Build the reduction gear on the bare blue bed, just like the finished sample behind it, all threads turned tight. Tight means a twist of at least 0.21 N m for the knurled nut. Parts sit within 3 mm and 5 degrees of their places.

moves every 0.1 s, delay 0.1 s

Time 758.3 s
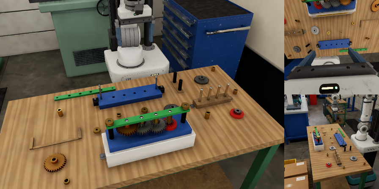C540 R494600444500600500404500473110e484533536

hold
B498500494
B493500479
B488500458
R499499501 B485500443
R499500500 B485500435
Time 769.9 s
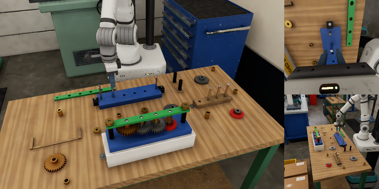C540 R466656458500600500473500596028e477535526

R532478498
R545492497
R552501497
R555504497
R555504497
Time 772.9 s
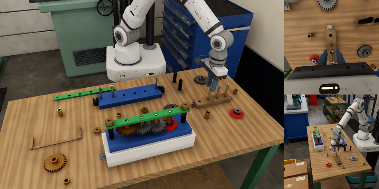C540 R578663451500600500473500596028e522552504

R500508500500500500500
hold
hold
hold
hold
R500489500
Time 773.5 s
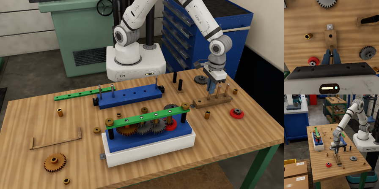C540 R578667451500600500473500596011e523553503

R499477500
R499466501
R496463501
R483473502
R467487503
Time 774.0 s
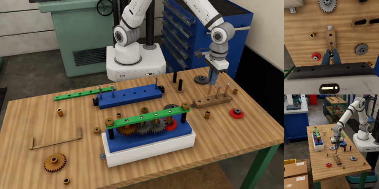C540 R577652451500600500473500596011e518549507

R454496504
R448500505
R445502506
R444502506
R444502506
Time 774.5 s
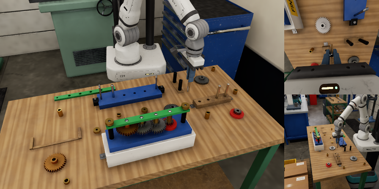C540 R551651454501600500473500596011e504541514

R444502506
R444502506
R445501506
R445501506
R444502506
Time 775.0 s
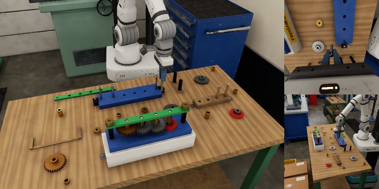C540 R523652457501600500473500596011e490536523

R444502505
R444502505
R444502505
R446502505
R455505504
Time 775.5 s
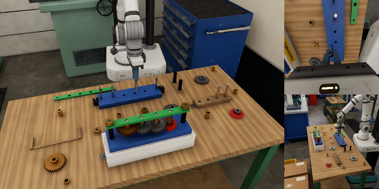C540 R490654461501600500473500596011e482534531

R467509503
R483512501
R495512499
R500509500
R500506500
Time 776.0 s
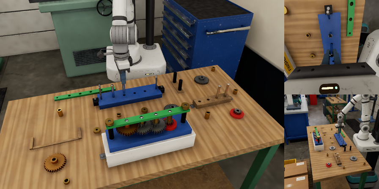C540 R478659462500600500473500596011e479535529

hold
hold
hold
R500501500
R500503500
R500504500
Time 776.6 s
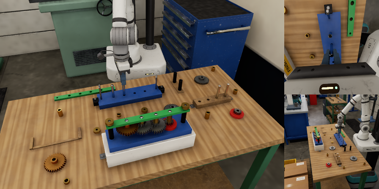C540 R478660462500600500473500596011e479535527

R500505500
R500505500
R500505499
R500504500
R500504500
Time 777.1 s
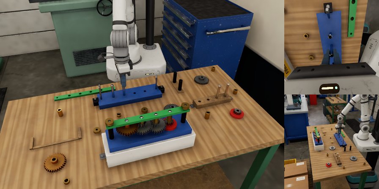C540 R478663462500600500473500596011e479535524

R500504500
R500505500
R500505500
R500505500
R500503500
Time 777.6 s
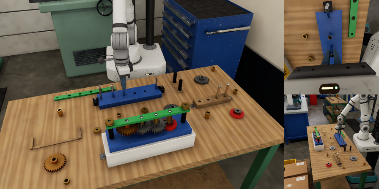C540 R478666462500600500473500596011e479536522

hold
hold
R500500500
hold
hold
hold
R500500500500500500513
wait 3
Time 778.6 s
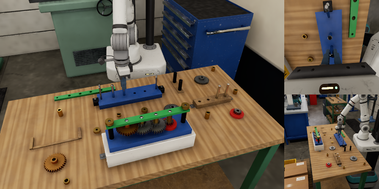C540 R478666462500600500473500596017e479536522

hold
hold
R500496500
R500486500
R501474500500500500504
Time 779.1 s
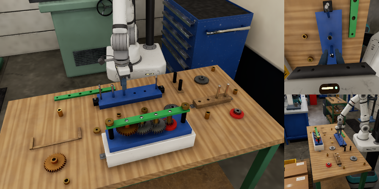C540 R478666462500600500473500596024e479536522

R502461500
R508456499
R520464499
R533478498
R545493496
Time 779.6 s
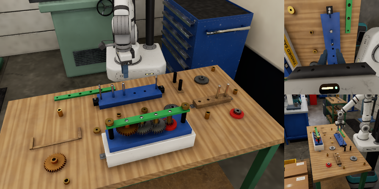C540 R482647461500600500473500596028e480534537

R551502496
R554505497
R555505497
R555504496
R555505496
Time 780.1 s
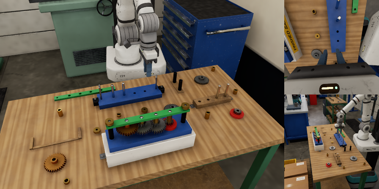C540 R509646460499600500473500596028e484534532

R554505496
R554505496
R555505497
R555505497
R555505496
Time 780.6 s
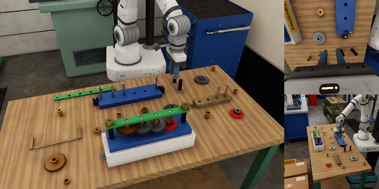C540 R539649458499600500473500596028e495537521

R555505496
R555505496
R554505496
R554505496
R550505497
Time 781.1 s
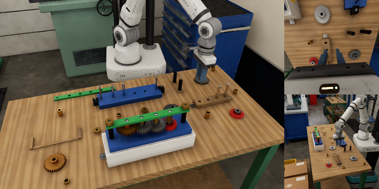C540 R569651456499600500473500596028e512544512

R541505497
R529505498
R518506499
R510506500
R504506500
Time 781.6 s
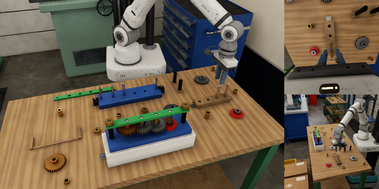C540 R588654454500600500473500596028e524552507

R501504500
hold
hold
R500510500
R500521499
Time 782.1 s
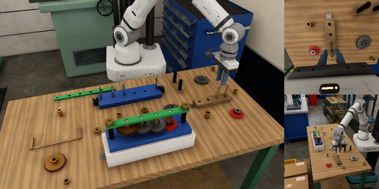C540 R589656454500600500473500596028e525553506

R500524499
R500520500500500500472
R500513501
R500508500
hold
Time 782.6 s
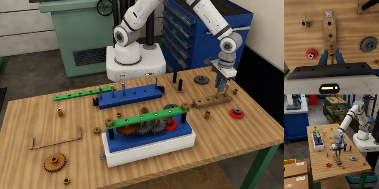C540 R589666454500600500473500596020e529556503

R499501500
hold
hold
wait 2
R500489500
R500477500
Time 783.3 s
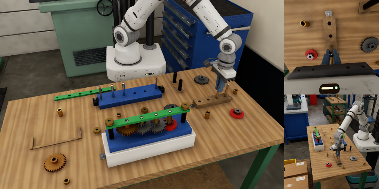C540 R589667454500600500473500596011e529556503

R499466501
R497463501
R484473502
R468487503
R455496505
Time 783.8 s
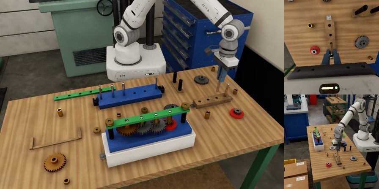C540 R587652455500600500473500596011e522550508

R448500506
R445501506
R445501506
R445502506
R445502506
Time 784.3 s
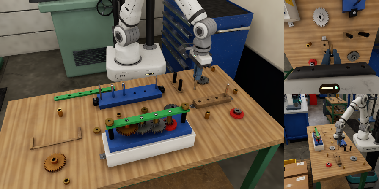C540 R559651458500600500473500596011e506541515

R445502506
R445502506
R445502506
R445501506
R445501506
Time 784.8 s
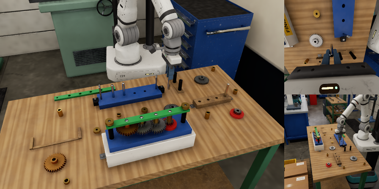C540 R529653461501600500473500596011e491536524

R445502506
R445502506
R447502505
R457506504
R469511503
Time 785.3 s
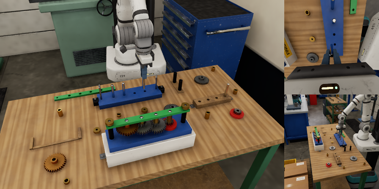C540 R499654465501600500473500596011e482534533

R484512501
R495511500500500500500
R499509500
R500506499
hold
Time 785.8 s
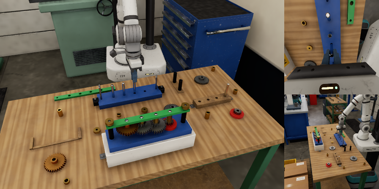C540 R491659466500600500473500596011e482534530

hold
hold
R500500500
R500502500
R500504500
R500504500
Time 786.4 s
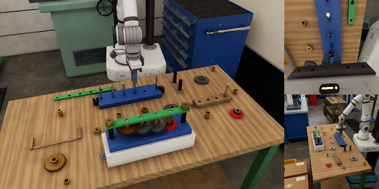C540 R491661465500600500473500596011e482535529

R500504500
R500504500
R500505500
R500505500
R500504500
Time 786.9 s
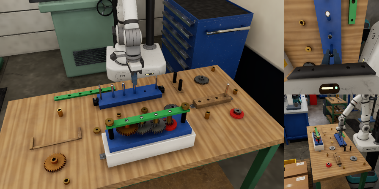C540 R491663465500600500473500596011e482535527

R500504500
R500504500
R501504500
R501504500
R500503500
